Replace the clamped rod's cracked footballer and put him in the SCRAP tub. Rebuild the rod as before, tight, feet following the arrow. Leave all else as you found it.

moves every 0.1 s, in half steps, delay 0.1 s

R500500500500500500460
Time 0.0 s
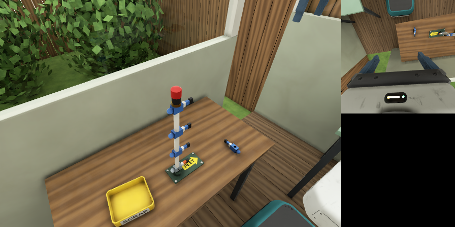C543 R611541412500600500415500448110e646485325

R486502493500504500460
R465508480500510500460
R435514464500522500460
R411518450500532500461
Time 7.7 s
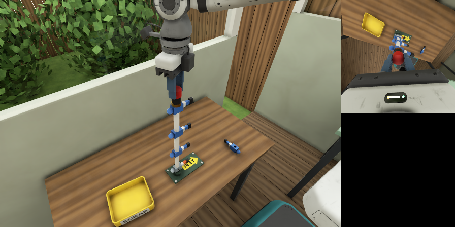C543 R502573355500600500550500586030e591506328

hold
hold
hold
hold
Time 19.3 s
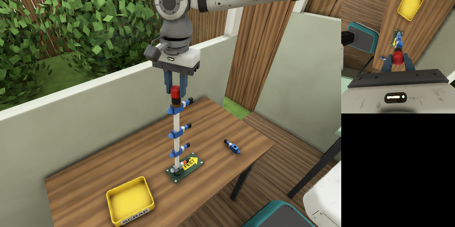C543 R502573355500600501407499537031e591506327

R500496500498372499500
R500496500499372497500
R500496500499372497500
R500496500499372497500
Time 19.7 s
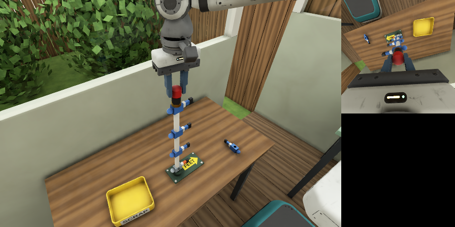C543 R502573355499600500413499451031e591506327

R500496500501372498500
R500496500501372498500
R498496499501372498500
R498496499501372498500
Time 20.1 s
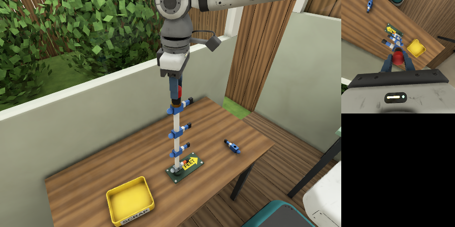C543 R502573355499600500482500402031e591506328

R498496499501372498500
R498496499500372500500
R498494499500372500500
R498494499500372500500
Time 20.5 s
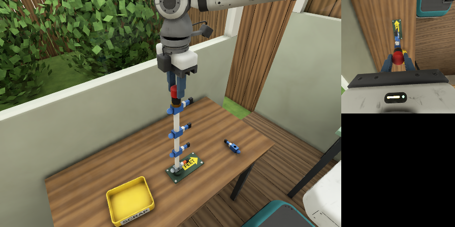C543 R502573355500600500565500424031e591506328

R498494499500372500500
R498494499500372500500
R499494497500372500500
R501494498500372500500
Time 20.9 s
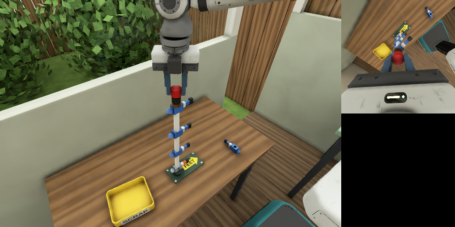C543 R502573355500600500600500502031e591506328

R501494498500372500500
R501494498500380500500
R501494498500420500500
hold
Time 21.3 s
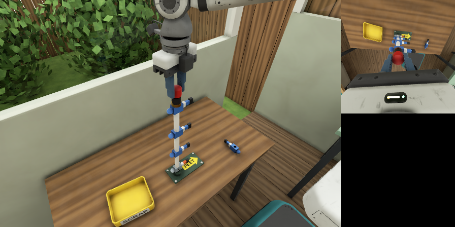C543 R502572355500600500563500578031e591506328

hold
hold
R501494498500500500510
hold
hold
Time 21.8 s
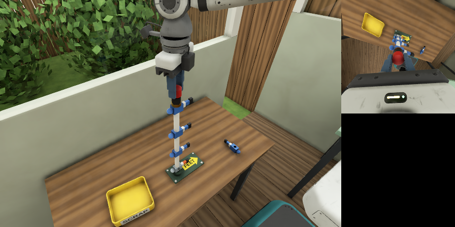C543 R502572355500600500550500586031e591506327

hold
hold
hold
R500502500500526500500
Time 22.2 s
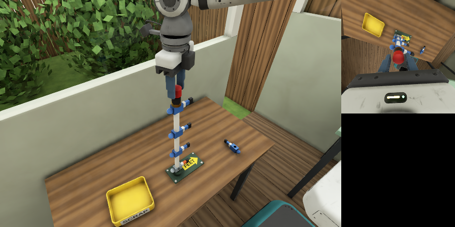C543 R502572355499600500550500586041e591506327

R500500500500574500500
R500500500500612500500
R500500500500626500500
R502500501500628500500
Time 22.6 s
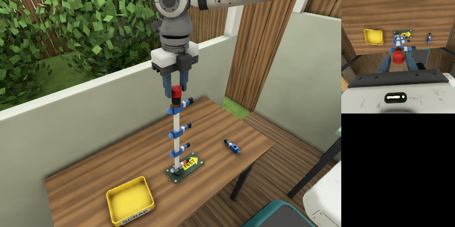C543 R502572355499600500588500548041e591506327

R502500501500628500500
R500500500500628500500
R500500500500628500500
R500500500500628500500
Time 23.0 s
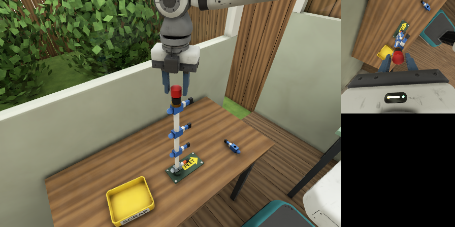C543 R502572355499600500593500463041e591506328

R500500500500626500500
R500500500500626500500
R500500500500628500500
R500500500500628500500
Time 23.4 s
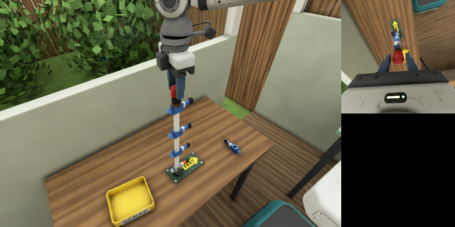C543 R502572355500600500519500402041e591506328

R500500500500628500500
R501500498500628500500
R501500498500628500500
R500500500500628500500
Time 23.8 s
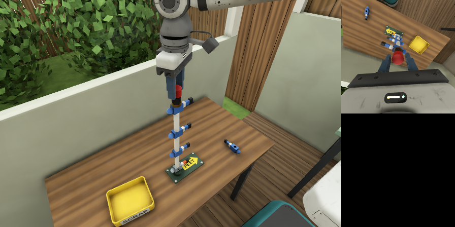C543 R502572355500600500445500416041e591506328

R500500500500628500500
R500500500500628500500
R500500500500628500500
R500498500500628500500
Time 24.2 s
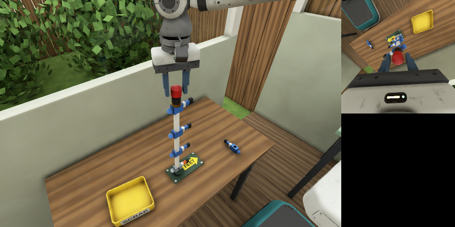C543 R502572355500600500400500501041e591507328

R502500501500628500500
R502500501502628501500
R500500500502628501500
R498500499500628500500
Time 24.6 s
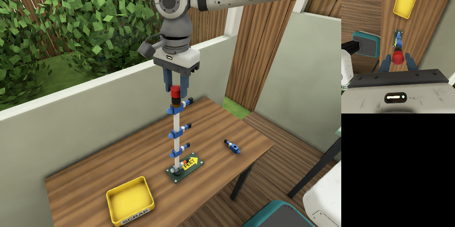C543 R502572355500600500429500571041e591506328

R500500500500628500500
R502500501500600500460
R501500498500554500500
hold
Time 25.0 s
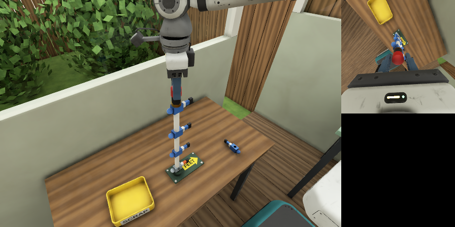C543 R502572355500600500500500600040e591507328

R500500500
hold
hold
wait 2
R500498500500450500500
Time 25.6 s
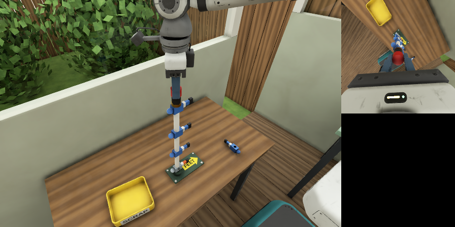C543 R502572355500600500501500600030e591507328

R500498500500402500500
R500498500500374500500
R500498500500372500500
R500498500500372500500
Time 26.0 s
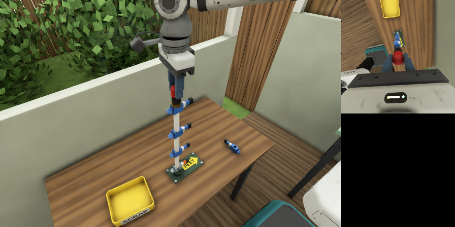C543 R502572355500600500449500586030e591507328

R500498500500372500500
R500498500500372500500
R500496500500372500500
R500496500498372499500
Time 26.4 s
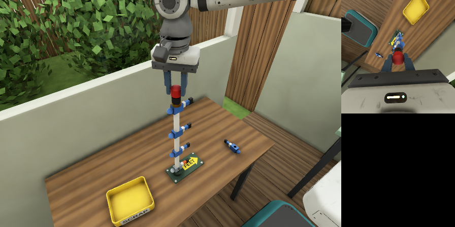C543 R502572355500600500401500515030e591506327

R500496500498372499500
R500496500500372500500
R500496500500372500500
R500496500500372500500
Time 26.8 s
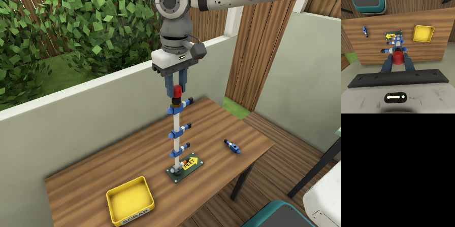C543 R502572355500600500426500433030e591506327

R500496500500372500500
R498496499500372500500
R498496499500372500500
R498496499500372500500
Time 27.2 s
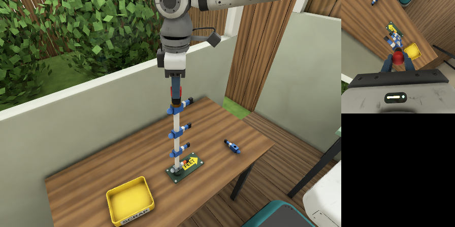C543 R502572355500600500505500400030e591506328

R498496499500372500500
R498494499500372500500
R498494499500372500500
R498494499500372500500
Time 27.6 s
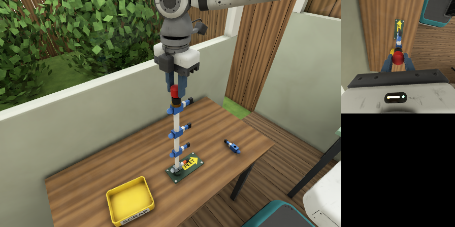C543 R502572355499600500580500440030e591506328

R498494499500372500500
R499494497500372500500
R501494498500372500500
R501494498500372500500
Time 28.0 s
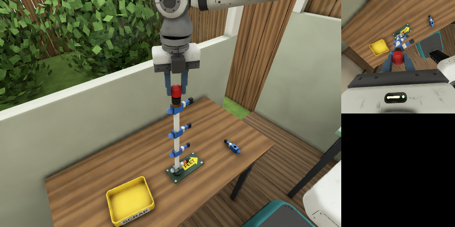C543 R502572355499600500597501524030e591506328

R501494498500380500500
R501494498501422498500
R501494498501466498500
hold
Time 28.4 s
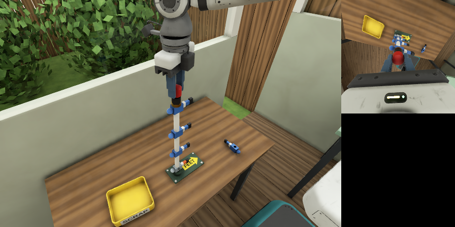C543 R502572355500600500553500585030e591506328

hold
R500494500500502500510
hold
hold
